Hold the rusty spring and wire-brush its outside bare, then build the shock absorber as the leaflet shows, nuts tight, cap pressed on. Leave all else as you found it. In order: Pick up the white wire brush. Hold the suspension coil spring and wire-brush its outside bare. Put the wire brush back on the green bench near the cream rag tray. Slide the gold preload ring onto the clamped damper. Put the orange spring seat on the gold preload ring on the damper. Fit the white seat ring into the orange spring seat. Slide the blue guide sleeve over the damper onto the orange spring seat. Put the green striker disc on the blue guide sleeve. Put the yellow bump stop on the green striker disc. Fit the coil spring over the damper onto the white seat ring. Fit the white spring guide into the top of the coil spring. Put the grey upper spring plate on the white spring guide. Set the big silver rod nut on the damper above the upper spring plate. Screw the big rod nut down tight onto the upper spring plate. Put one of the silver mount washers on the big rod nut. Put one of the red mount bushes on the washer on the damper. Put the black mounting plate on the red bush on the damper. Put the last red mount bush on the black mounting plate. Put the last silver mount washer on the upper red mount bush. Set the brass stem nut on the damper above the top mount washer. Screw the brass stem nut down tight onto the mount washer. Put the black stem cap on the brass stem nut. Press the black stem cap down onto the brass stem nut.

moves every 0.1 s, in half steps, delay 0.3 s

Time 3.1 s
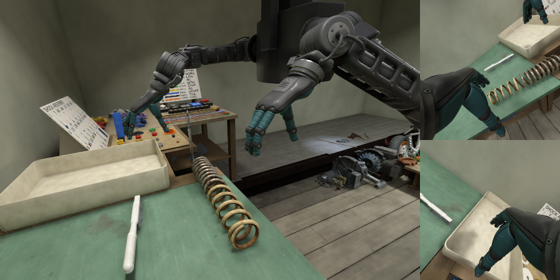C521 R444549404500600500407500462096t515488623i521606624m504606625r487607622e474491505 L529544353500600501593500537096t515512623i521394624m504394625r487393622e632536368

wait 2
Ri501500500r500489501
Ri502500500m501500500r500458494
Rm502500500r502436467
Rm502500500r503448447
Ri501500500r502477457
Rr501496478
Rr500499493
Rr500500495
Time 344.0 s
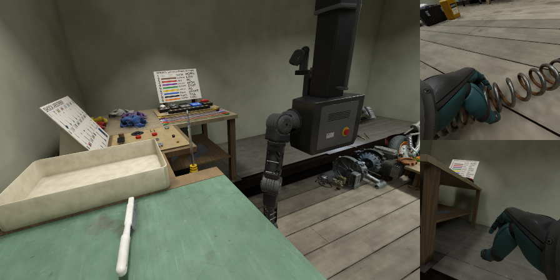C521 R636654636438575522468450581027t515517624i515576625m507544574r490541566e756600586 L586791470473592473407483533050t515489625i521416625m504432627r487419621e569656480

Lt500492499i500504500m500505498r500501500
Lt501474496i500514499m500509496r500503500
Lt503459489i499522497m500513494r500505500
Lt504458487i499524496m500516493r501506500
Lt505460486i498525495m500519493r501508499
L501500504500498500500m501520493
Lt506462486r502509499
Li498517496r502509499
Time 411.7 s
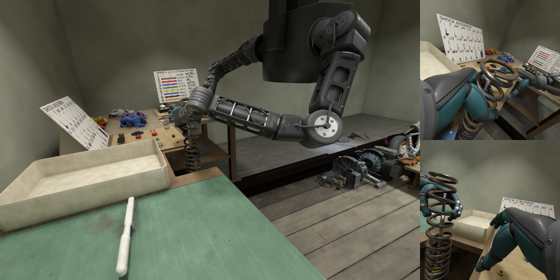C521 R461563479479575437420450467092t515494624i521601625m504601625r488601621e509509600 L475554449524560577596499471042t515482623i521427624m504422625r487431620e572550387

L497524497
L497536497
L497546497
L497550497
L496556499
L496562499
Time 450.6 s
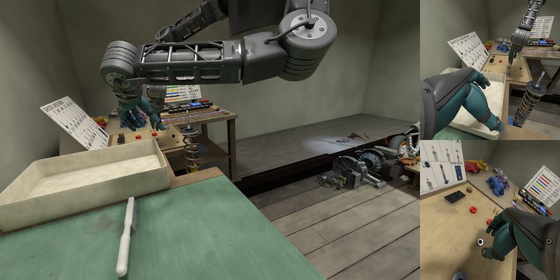C521 R422573497499600499457501590036t515521625i523572626m506573625r490540567e442465544 L450540394530587540579500439091t515506624i521401625m504400625r487401621e541496356

hold
hold
R497510497
R494522497
R493532496
R490538496
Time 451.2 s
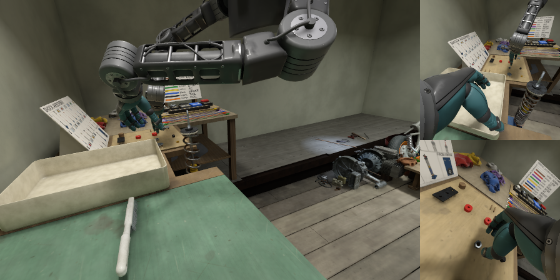C521 R422575500500600500462500593036t515521625i523572626m506573625r490540566e443468543 L449540394530587540579500439091t515506624i521401625m504400625r487401621e541497356

R493536499
R497530497
R500524500
R500520500e502508484
R499512501
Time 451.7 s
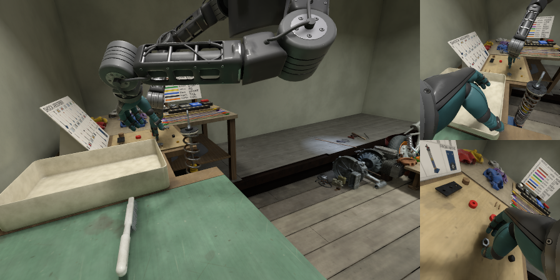C521 R420584499500600500462500593036t515521625i523572626m506573625r490540567e445474538 L449540394530587540579500439091t515506624i521401625m504400625r487401621e541497356

Ri501501500
Rm501500500
Ri501502500
R503508500t502500500
R503504500i501502500
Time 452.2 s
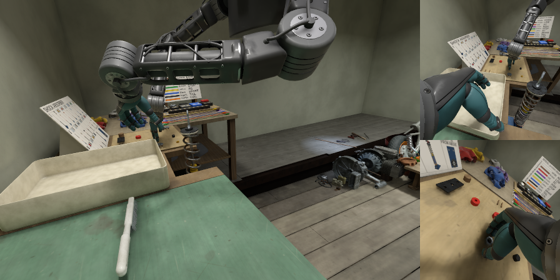C521 R420587499500600499462501593037t514521624i523572625m506573625r490540567e445474537 L449540394530587540579500439091t515506624i521401625m504400625r487401621e541496356

R503502500t502505500i500496500m500495500
Rt501505500
Ri500495500m500495500
Rt500505500i500495500m500495500
R500502503t500505500i500495500m500495500
Rt501506500i500495500m500495500
Rt501507500i500495500m500495500
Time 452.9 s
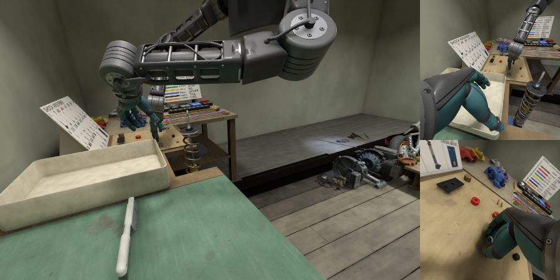C521 R420587499500600499462501593030t515523625i524568625m507568625r490540567e445474537 L449540394530587540579500439091t515506624i521401625m504400625r487401621e541496356

Rt501507500i500495500m500495500
Rt501508499i500495500m500495500
Rt501508499i500495500m500495500
Rt500504499i500495500m500499500
Ri500494500
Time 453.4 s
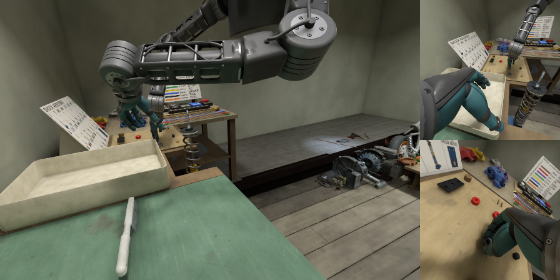C521 R420587499500600499462501593016t515528625i524559626m507560625r490540567e445474537 L449540394530587540579500439091t515506624i521401625m504400625r487401621e541496356

Rt501507498i499498499m499497498
Rt501514496i499497498m499493497r500500497
Rt502520494i498495497m499491496
Rt502520494i498492497m500490496r500500497
R500498503r500500497
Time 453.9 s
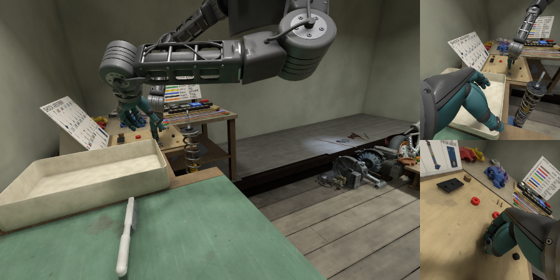C521 R420587499500600499462501593013t515530625i524556626m506559625r490540566e445474537 L449540394530587540579500439091t515506624i521401625m504400625r487401621e541496356

R501486501r500500497
R500470500t501516495i499494497m499491496r500500497
R501456496500492494500t501513497i499495498m499492497r500500497
R504452493502480487500
R507460487503468480500r500501497
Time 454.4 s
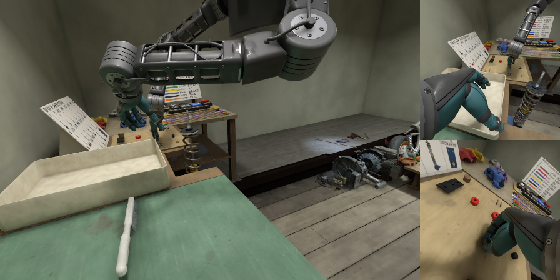C521 R420584499500600500462500593011t515531624i524556625m507559626r490540561e444473538 L450540394530587540579500439091t515506624i521401625m504400625r487401621e541496356

R511472483500458475500e489470508
R513480482500454472500e489470506
R511480483502454470500r500501499e491474503
R512480480502454470500e493478501
R512482480500454472500e492478497
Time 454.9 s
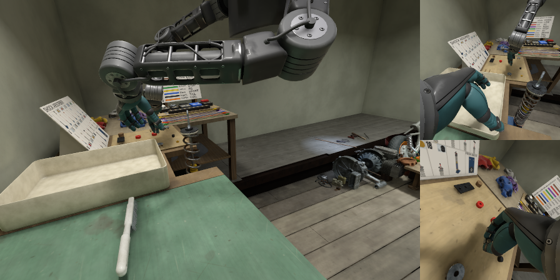C521 R423574496519598504436509577011t515531625i524556625m506559626r490541557e442465542 L449540394530587540579500439091t515506624i521401625m504400625r487401621e541496356

R513482479500452472500t500513496r500501499
R513480479500452472500
R513482479500454472500
R513482479500454472500
R514482480502454470500
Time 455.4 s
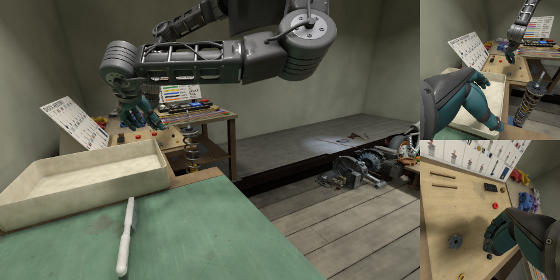C521 R427568491539590518414529543011t515531625i524556625m506559626r490543556e440459542 L449540394530587540579500439091t515506624i521401625m504400625r487401621e541496356

R516480479502454470500
R514480478500454472500e492486480
R514482478500454472500
R514482480500454472500
R517482480500454472500
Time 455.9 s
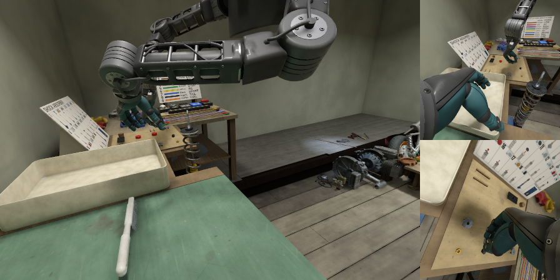C521 R431563487550579536414550509011t515531625i524556625m506559626r490543556e439457540 L449540394530587540579500439091t515506624i521401625m504400625r487401621e541496356

R517482480500452472500
R517480478503452472500
R516480479503454472500e495494469
R517482478500454472500e496496470
R517482480500454472500e497498472
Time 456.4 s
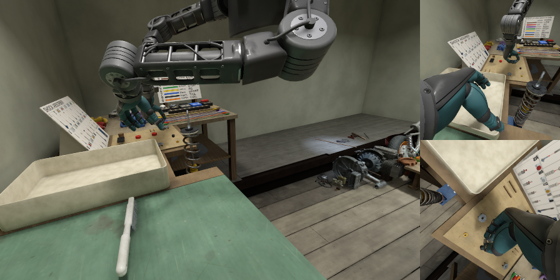C521 R436557481547564561437572472011t515531625i524556625m506559626r490543556e437455533 L449540394530587540579500439091t515506624i521401625m504400625r487401621e541496356

R520482480500454472500t500513496m499491495e499502473
R520480480499452473500e499500476
R521480479497452472500e499500473
R521480479497454472500
R521480479496454473500
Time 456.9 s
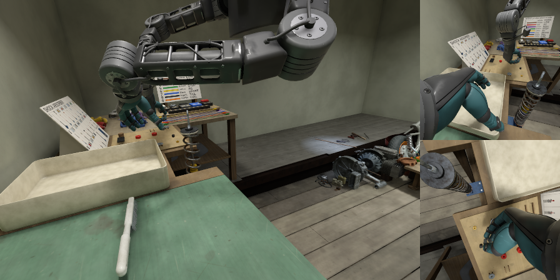C521 R440552476531554579475584452011t515531625i524556625m506558625r490543556e436454525 L449540394530587540579500439091t515506624i521401625m504400625r487401621e541496356

R524480479495452474500
R524480479493452473500
R524478479493454473500
R521478479490454473500e500496483
R523478480489454474500e499492484
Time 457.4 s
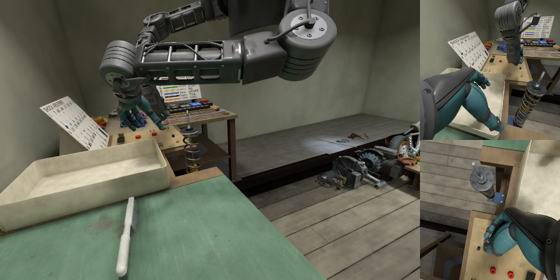C521 R446546471507553585520583447011t515531625i524556625m506558625r490543556e436454519 L449540394530587540579500439091t515506624i521401625m504400625r487401621e541496356

R524478479489454474500
R524478479488454473500t499513496m500492497
R524478479488456473500
R523478480486456474500
R524478479485454473500
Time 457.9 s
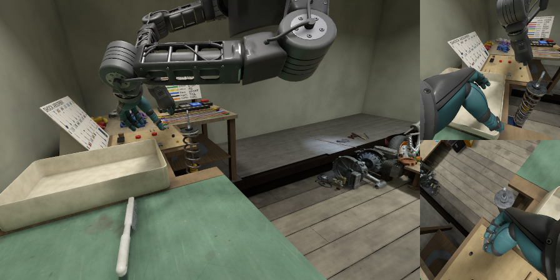C521 R451540465485562577560567457011t515531625i524556625m506558625r490543556e436454516 L450540394530587540579500439091t515506624i521401625m504400625r487401621e541497356

R523480480485454473500e500494489
R523480480486456474500e500494489
R523480480486456474500
R523482480485456473500
R521482479485456473500
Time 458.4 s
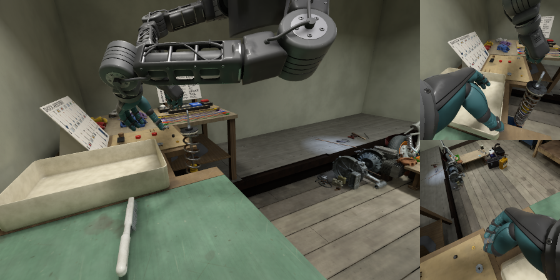C521 R457536459474576559586547478011t514531624i524556625m506559626r490543556e436453514 L449540394530587540579500439091t515506624i521401625m504400625r487401621e541496356

R523484480485454473500
R521486479483454474500
R520488480483456474500
R521492479483456474500e503504486
R521494479483456474500e503502486
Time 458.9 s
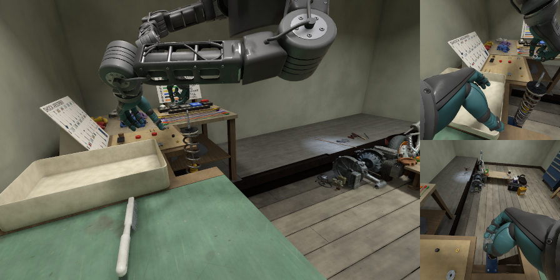C521 R463531452474591533596521517011t514531624i524556625m506559626r490543556e437455511 L449540394530587540579500439091t515506624i521401625m504400625r487401621e541496356

R520496478482456473500
R521500476482458473500
R520506478482462476500
R516512482485466479500
R510522490490476487500
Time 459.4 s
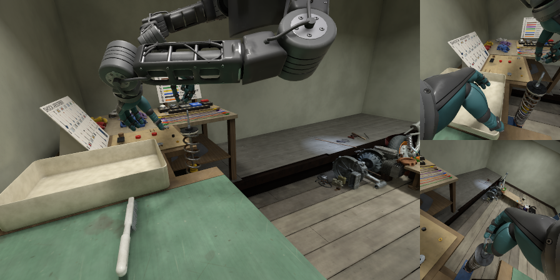C521 R470530445490599509585504553011t514531624i524556625m506559626r490543556e438457508 L449540394530587540579500439091t515506624i521401625m504400625r487401621e541496356

R506526494494488494500
R501518499
hold
hold
R500500500
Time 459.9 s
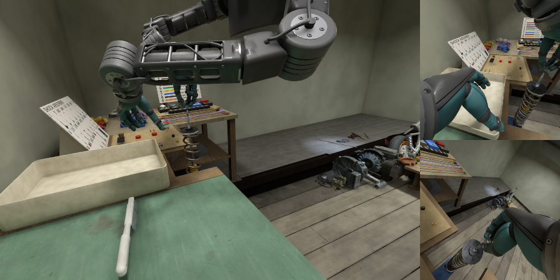C521 R473535442500600500574500567011t514531624i524556625m506559626r490543556e440462505 L450540394530587540579500439091t515506624i521401625m504400625r487401621e541496356

R500502500
R501508501
R503516503
R501526504e503506494
R500538503
R500548500
